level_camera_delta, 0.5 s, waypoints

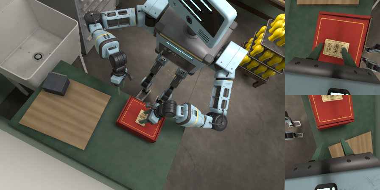R 26 941 406, 11 92 -38, -41 -30 -86, 51. L 175 996 258, -50 87 -2, 41 26 87, 62. Base. Camera 1137, 15 92 37, 99 -17 0

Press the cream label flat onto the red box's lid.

R500500500500500500510 L554440471500500500500 B500500500
